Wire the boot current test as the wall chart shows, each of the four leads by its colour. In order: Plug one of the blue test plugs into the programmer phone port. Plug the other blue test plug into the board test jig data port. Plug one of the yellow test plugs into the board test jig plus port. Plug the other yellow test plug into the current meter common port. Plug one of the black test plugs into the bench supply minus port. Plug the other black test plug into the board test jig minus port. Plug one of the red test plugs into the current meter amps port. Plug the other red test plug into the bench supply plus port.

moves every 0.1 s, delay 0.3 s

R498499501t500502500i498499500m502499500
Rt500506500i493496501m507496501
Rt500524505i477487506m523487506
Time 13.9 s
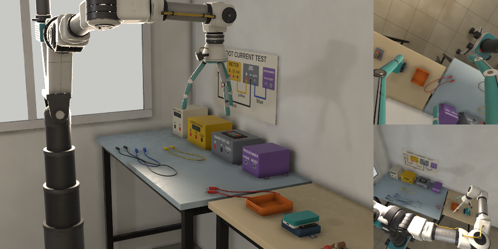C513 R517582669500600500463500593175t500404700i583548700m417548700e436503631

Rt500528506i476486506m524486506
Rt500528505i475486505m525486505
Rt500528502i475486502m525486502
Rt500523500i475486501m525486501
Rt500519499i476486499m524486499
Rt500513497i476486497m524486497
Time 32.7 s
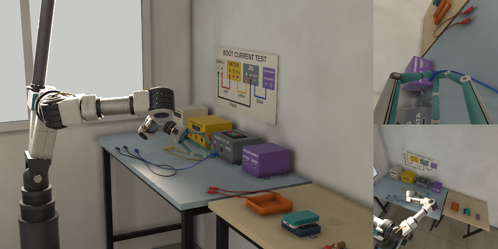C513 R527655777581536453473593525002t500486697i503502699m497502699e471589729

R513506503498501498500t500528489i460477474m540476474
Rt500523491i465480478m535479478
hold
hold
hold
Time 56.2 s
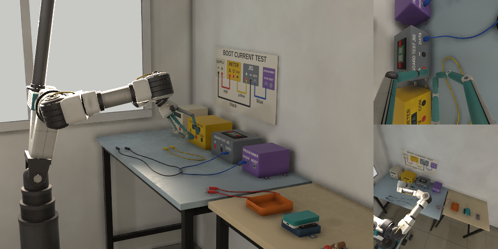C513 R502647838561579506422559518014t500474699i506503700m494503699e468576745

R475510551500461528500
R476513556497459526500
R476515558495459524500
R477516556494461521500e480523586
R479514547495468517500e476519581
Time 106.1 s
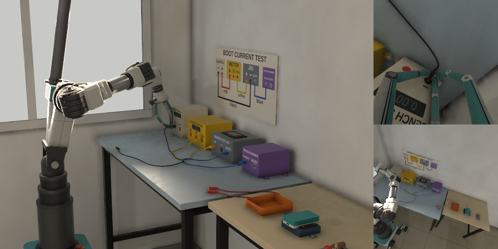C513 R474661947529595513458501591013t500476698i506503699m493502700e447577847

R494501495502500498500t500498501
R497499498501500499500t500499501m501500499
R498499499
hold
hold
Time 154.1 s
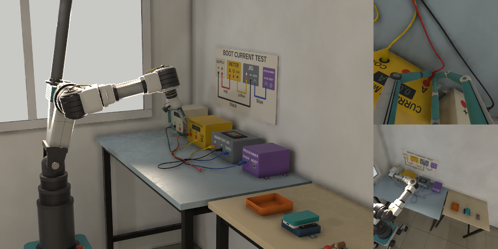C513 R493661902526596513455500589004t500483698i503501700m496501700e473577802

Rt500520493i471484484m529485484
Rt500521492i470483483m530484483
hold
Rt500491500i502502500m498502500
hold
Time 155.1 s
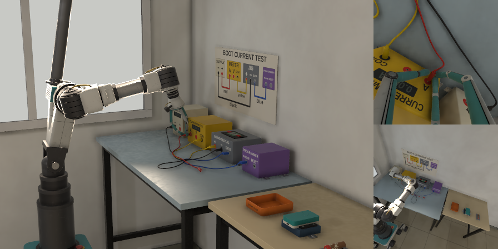C513 R495661903526596513455500589014t500474698i506503700m494503700e473577803

hold
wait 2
R495500499501501498500
R490501497502502495500
R487502495503502494500
R487501494503502493500
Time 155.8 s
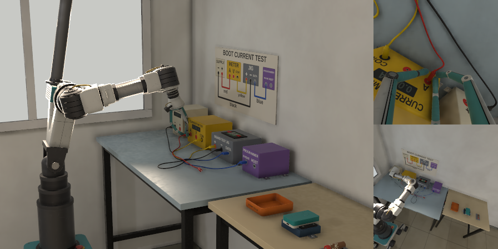C513 R495661903526596513455500589014t500474699i506503700m494503700e473577802

hold
hold
R497500500501501499500
hold
hold
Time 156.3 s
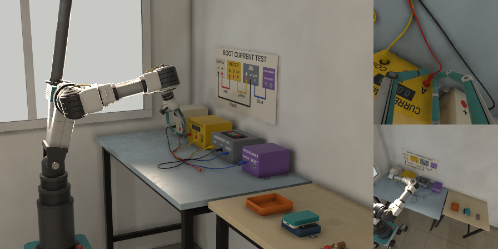C513 R491662901533593516457500590014t500474699i506504700m494503700e474576800

hold
R499499500i499499500m502500500
Rt500505500i495497500m505497500
hold
R499499499t500505500i494497499m506497499
R499499499499500500500t500505500i494497499m506498499
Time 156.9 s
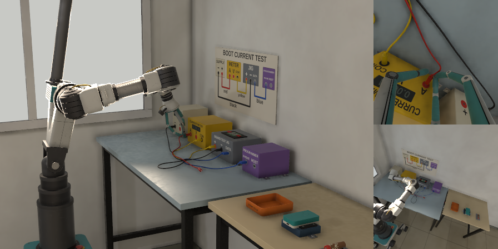C513 R491662901534593516458500591013t500474699i505503700m494503700e474576800

Rt500505500
Rt500505500
Rt500505500
R500499500t500505499i488494495m513494495
R501498501t500510497i482490492m518491492
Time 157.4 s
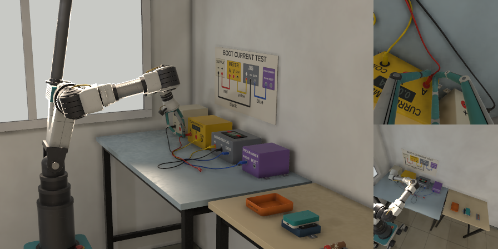C513 R491662901534593515458500591006t500482699i505502702m495501702e474576800

R502497503
R504497504
R505497504t500511496i479490490m518491491
Rt500513496i476489489m521490490
Rt500515494i473488487m523488488
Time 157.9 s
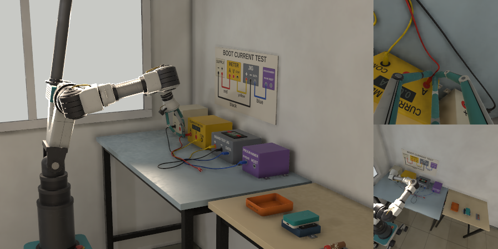C513 R491662901534593515458500591002t500485699i505500701m498499701e474576800

Rt500516494i471486486m525487487
Rt500518493i468485484m528485485
Rt500519493i467485483m528485484
hold
hold
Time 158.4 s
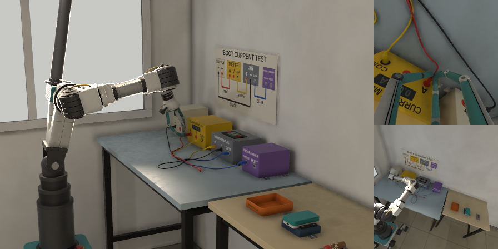C513 R492661902533593515458500591001t500486698i506500701m499500700e473576801

R505499502
R506499502
R507499503
R508499503
R509498504
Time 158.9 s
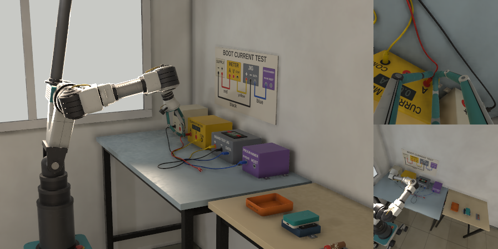C513 R492661902533593515458500591001t500486698i506500701m499500700e473576801

R509498504
hold
R506498502
hold
hold
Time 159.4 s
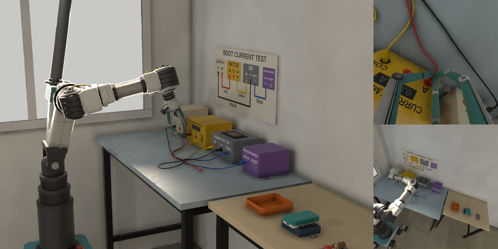C513 R493662902533593515458500591000t500487698i506499701m499500700e473577801

R500499500
R495499498
R494499498
hold
Rt500515495i471487486m525487487
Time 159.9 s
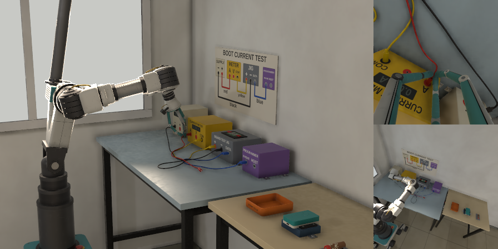C513 R493662902533593515458500591001t500487698i506499701m499500700e473577801

Rt500513496i473488487m522488489
Rt500515495i471487486m525487487
Rt500517494i468485484m527485485
Rt500493500i497502498m499501498
Rt500495499i501504499m496504499
Rt500496498
Rt500493500i500502499m499502500
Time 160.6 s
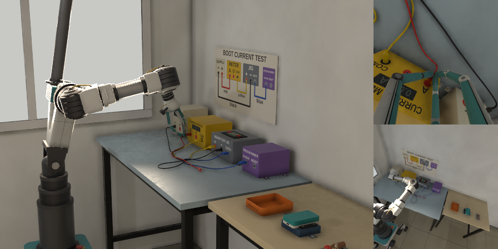C513 R493662902534593515458500591001t500486698i505499701m498500700e474577800

Rt500492502i499500499
hold
hold
hold
hold
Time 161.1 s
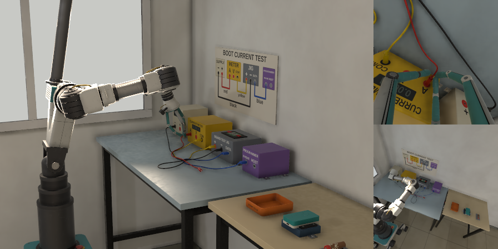C513 R492661902534593515458500591013t500475698i506503700m494503700e474577800

hold
R496493499
R494486497e498489496
R492476488500504500500e498484491
R492470477500509500500e499481481
R494471459500517501500e501482470
R499475444501524502500e502483460
R503481431501530502500e502485452
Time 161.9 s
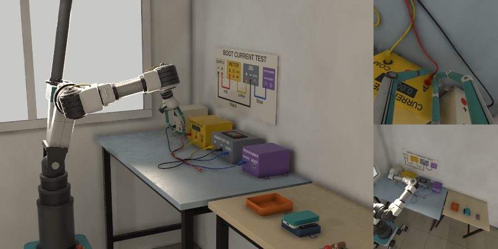C513 R491657900534593515460500591014t500474699i506503700m494503700e473572798

R506484423501534502500e501487447
R508487419500536502500e499489447
R509488418501537503500e498491445
R510489418501538503500e495494442
R511491419501538502500
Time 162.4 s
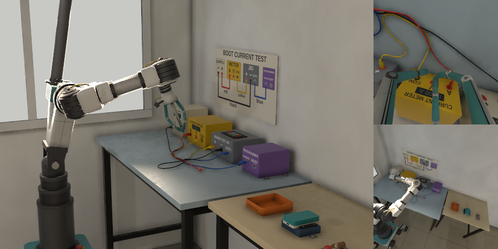C513 R491649879536593506488498599014t500474699i506503700m494503700e473567784

R515496420501538502500
R518502420501538501500e491506446
R522509421501538501500e490510446
R525513422502538501500e489515447
R526514422502538501500e487517447
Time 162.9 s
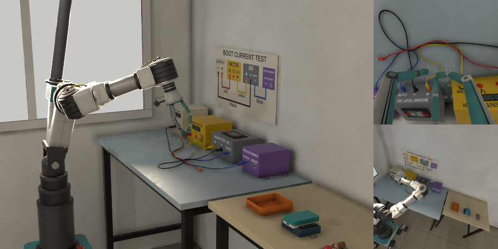C513 R496646843531595490542496591014t500474699i506503700m494503700e471565757

R526515422502538500500e486520449
R526516424501537500500e485519453
R524515429501535500500e485519458
R520512442501529499500e487515467
R514508456501522499500
